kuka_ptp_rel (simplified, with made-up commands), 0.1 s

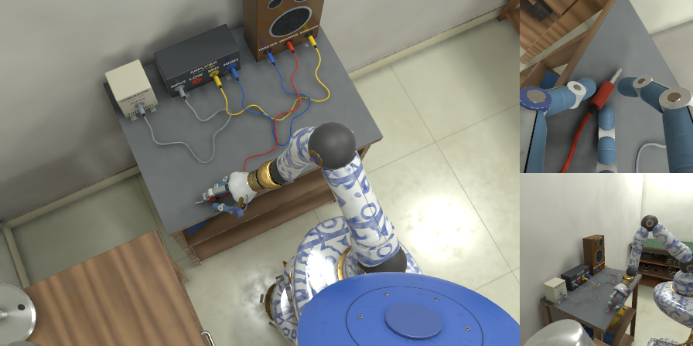R joints -11 41 9 131 -66 -43 68, 404 309 21, 14 78 -61, 91 14 38, 26, tips 0 -20 146, 19 11 147, -18 11 146. Torso joints 552. Base. Camera -1 332 1570, 27 -11 -96, -36 -93 0

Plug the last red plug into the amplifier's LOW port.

PTP_REL {A1 -0.53, A2 0.16, A3 -0.55, A4 -0.07, A5 0.14, A6 -0.34, A7 0.00}
GRIP(16.3)
SET_thumb({thumb_x 0.0, thumb_y 1.0, thumb_z 0.0})
SET_index({index_x -1.0, index_y -0.5, index_z 0.0})
SET_middle({middle_x 1.0, middle_y -0.5, middle_z 0.0})
